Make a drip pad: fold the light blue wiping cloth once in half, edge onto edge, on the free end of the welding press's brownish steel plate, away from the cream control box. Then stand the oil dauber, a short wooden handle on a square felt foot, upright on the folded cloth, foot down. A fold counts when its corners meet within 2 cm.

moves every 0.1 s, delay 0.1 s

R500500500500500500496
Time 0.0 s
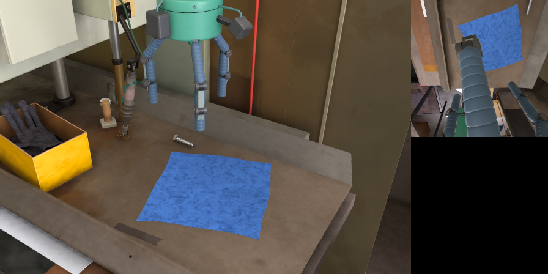C532 R494588414500600500478500598128e572435351

R499502500500501500500
R497505500500503500484
R493510500500508500500
R489516501500513500470
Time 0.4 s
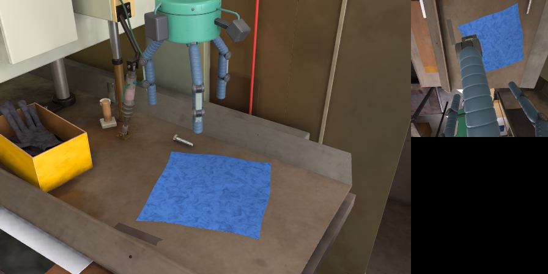C532 R493590414500600500483500599121e570436352

R486521501500516500500
R484525502500518500485
R484526501500519500500
R483527501500519501483
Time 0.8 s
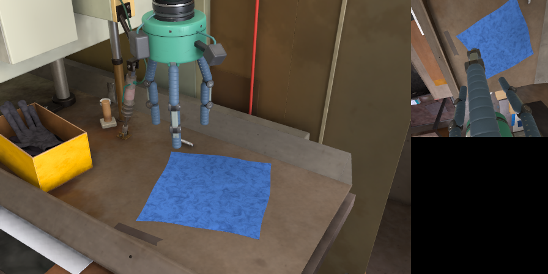C532 R488598415501600500505500600085e564439356

R483526501501519501500
R484526501500519501483
R483525502500519501500
R483526502500519501483
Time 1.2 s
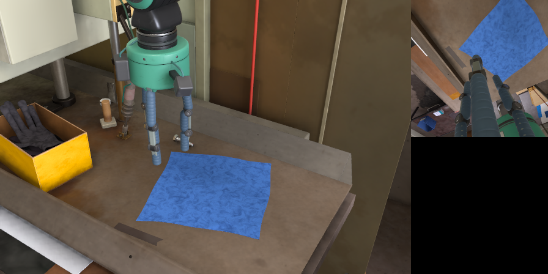C532 R480611415500600500535500594057e553448361

R484526501501519500500
R485527500501519500487
R485528501500518501500
R487530501500515501500
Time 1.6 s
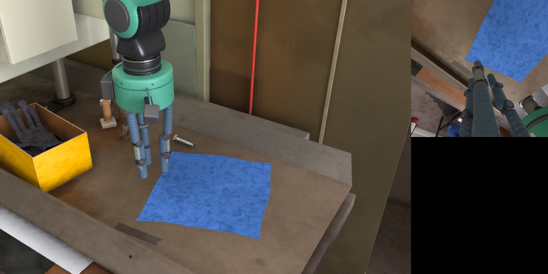C532 R473622416501600500559500580032e545456365

R487533501500510501500
R488537500
R490534500
R493525501
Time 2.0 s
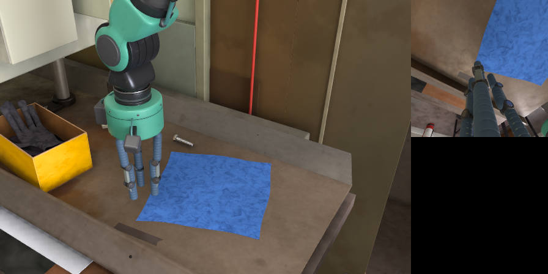C532 R469635416501600499566500575032e538463369

R497513500
hold
hold
hold
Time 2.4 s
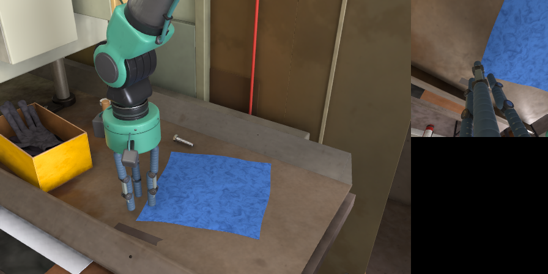C532 R467640416500600500566500575032e535468371

hold
R500500500
R501501498
R501503497
R501503496501501499500
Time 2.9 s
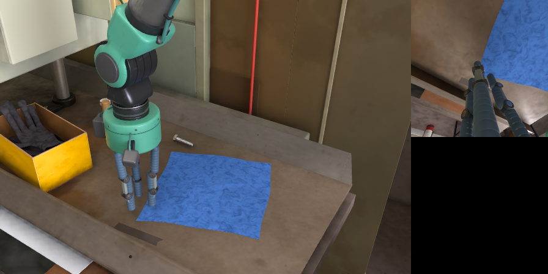C532 R468641416500600500566500575032e535468370

R501503496
R501504497500500500500
R501505499
R500506501
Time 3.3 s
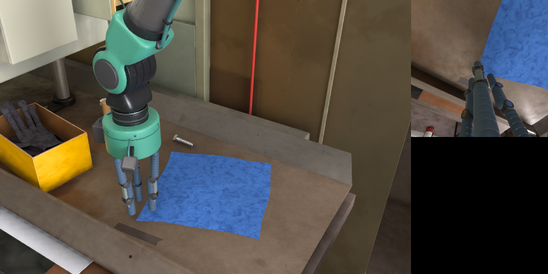C532 R468642414500600500567500575032e534469370

R499506500
R500506500
R500505500
R500506500
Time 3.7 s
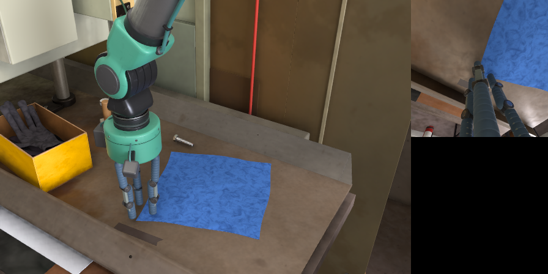C532 R468645414500600500567500575032e533470371

R500506500
R501506500
R500505500
R500500500
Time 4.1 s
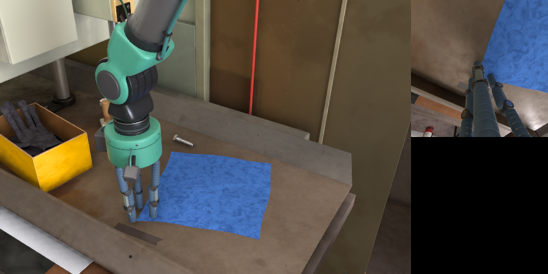C532 R468647414500600500567500575032e532471371

hold
hold
hold
hold
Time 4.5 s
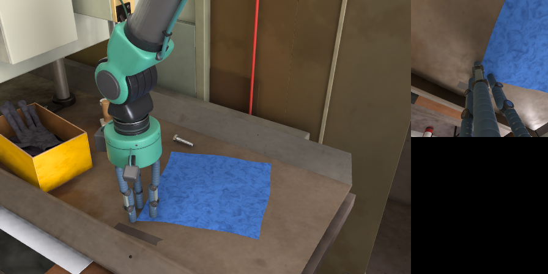C532 R468647414500600500567500575032e532471371

hold
R501501500
R500502500500500500490
R500503500500500500490
R500503500500500500490
hold
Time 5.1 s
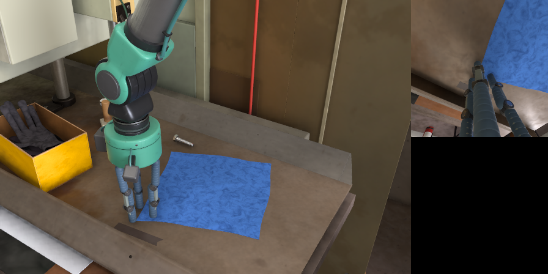C532 R468647415501600500567499575032e532472371

hold
R501502499500500501490
R500502499500500501490
R500501500500500500492
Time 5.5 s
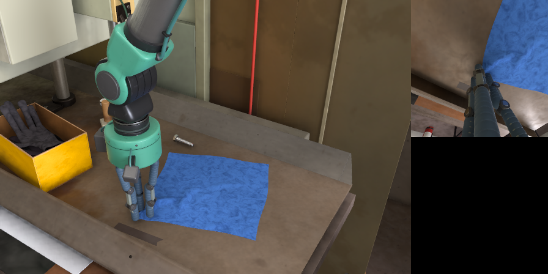C532 R468647414500600500567500575013e532472371

R500501500500500500494
hold
hold
hold
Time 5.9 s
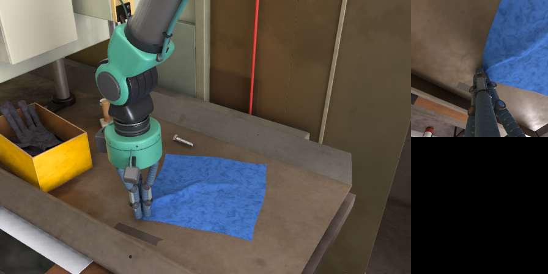C532 R468647414500600500567500575005e532472371

hold
hold
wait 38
R503495501501500501500
R506488502501501502500
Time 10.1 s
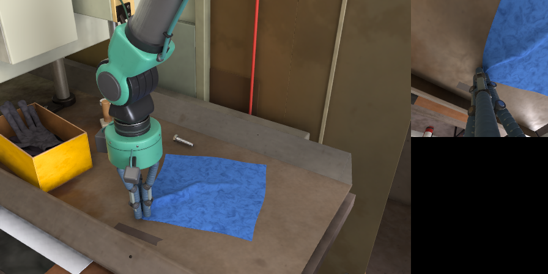C532 R468647414500600500567500575005e533471371

R514476504501501504500
R522468505501502506500
R532466506501501507500
R539471506501500506500
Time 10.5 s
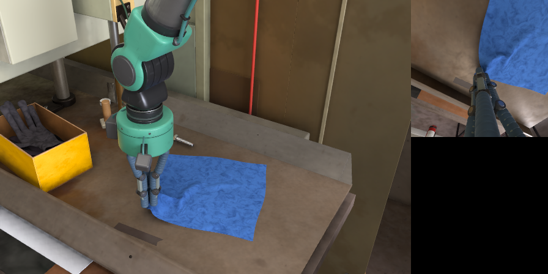C532 R475637416493600502568503573005e545460369

R544478505501500505500
R547483503501500505500
R550488499501500505500
R549493496502500505500
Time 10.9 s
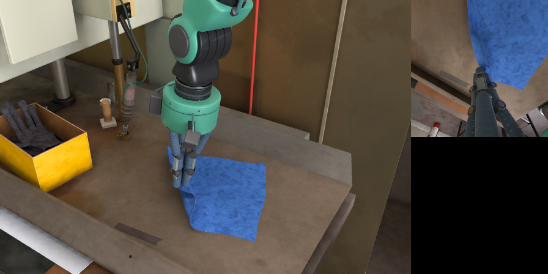C532 R493628418484599504567508574005e561450366

R547501488502500504500
R544508481501500503500
R537517474500500502500
R529524470
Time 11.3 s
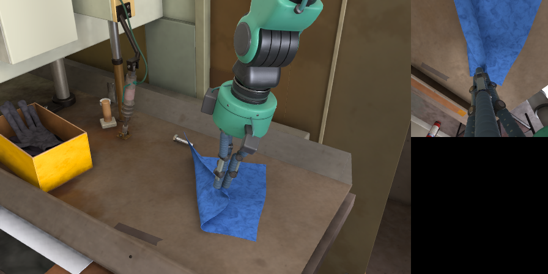C532 R510629414478597505567511574005e571447362

R520531470500500498500
R512533475500500497500
R506529483499500497500
R503519491499500498500
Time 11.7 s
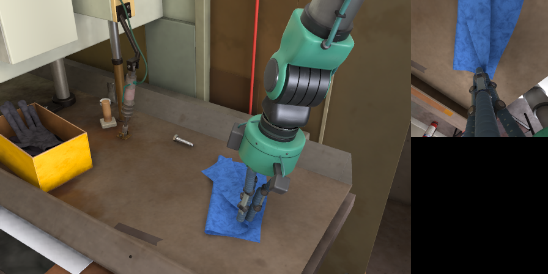C532 R519641402479598505567510574005e572452360

R501509496
R499503499
hold
hold
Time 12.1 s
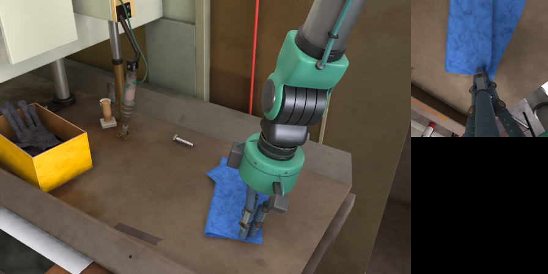C532 R520646400481598505567509574005e569455362

hold
R502494501
R505490501500499499500
R511491499499497499500
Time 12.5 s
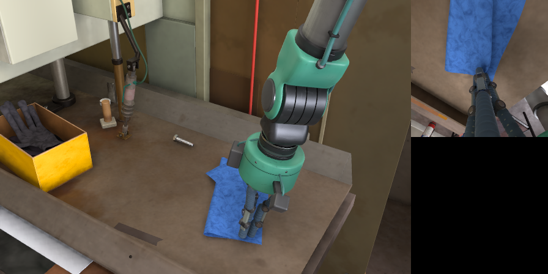C532 R521644400481598505567509574005e570454361

R515498496499496500500
R513504495499497500500
R508508495
R503507497
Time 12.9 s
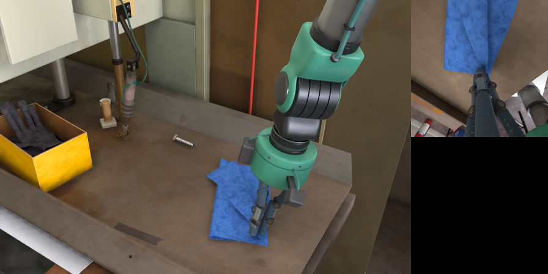C532 R526644399481598503564510576005e574454360

R502503499500499500500
hold
hold
hold
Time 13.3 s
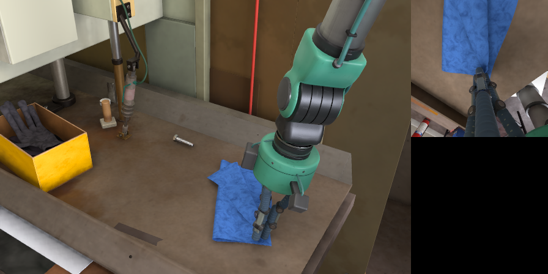C532 R526645398481598502563510577005e574455360

hold
R500494500
R500486501500499500500
R500474502500498500500
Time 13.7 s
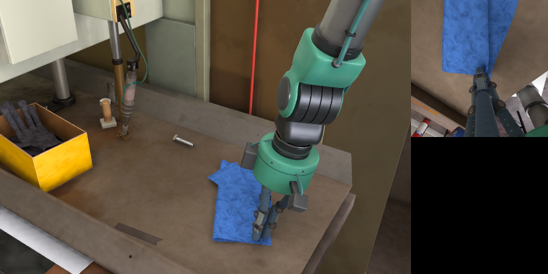C532 R526645398481598502563510577005e574455360

R502470502499497500500
R510480500499497500500
R519497497
R516515496
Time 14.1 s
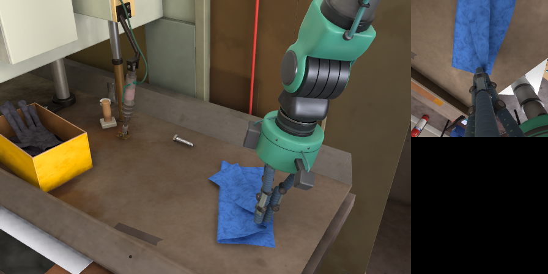C532 R528635399481598501560511579005e579447356

R507524496
R500524497
R499517498
R499509498
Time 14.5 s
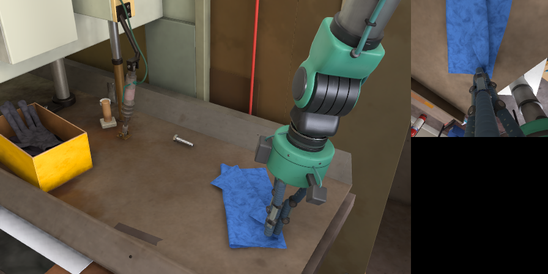C532 R532643398481598501560511579005e579453358

hold
R500500500
hold
hold
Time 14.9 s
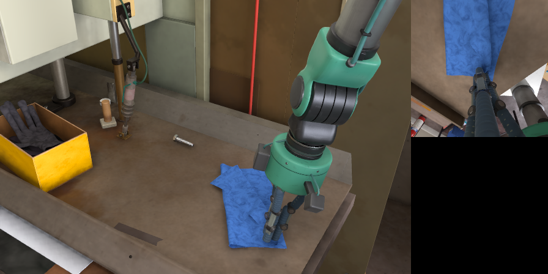C532 R531645397481598501560511579005e578455359

hold
R504499499500498501500
R509499497500497502500
R511499496499497503500
R510499497499497503500
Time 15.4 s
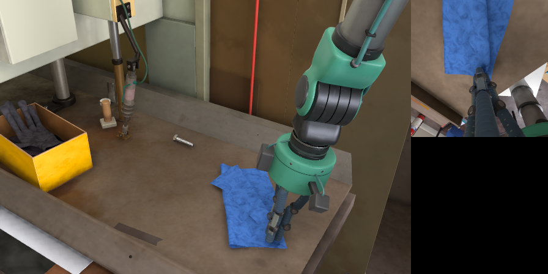C532 R534645396479598500558512581005e583456356

hold
hold
R500500500
R500500500
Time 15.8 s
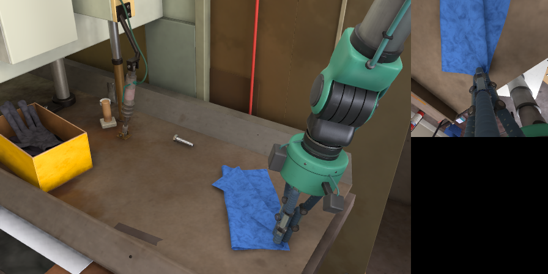C532 R536645396477597499556514582005e585457354

hold
hold
R500500500500500500520
hold
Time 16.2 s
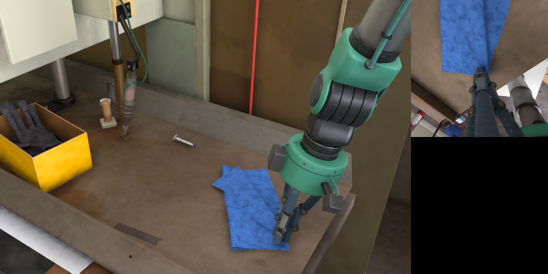C532 R536645396477597499556514582005e585457355

hold
hold
hold
hold
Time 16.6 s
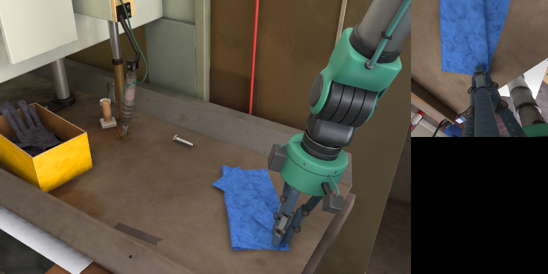C532 R536645396477597499556514582025e585457355

hold
hold
R500494500500498499500
R500488500501495499507
R499479502501490498500
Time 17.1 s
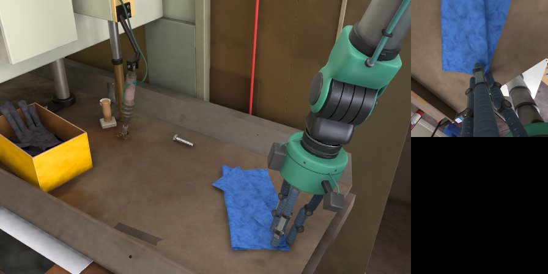C532 R536642396478598499553513584025e585455354

R497474504502485496500
R490477514502483495500
R485486521502482495500
R481493529502481495500
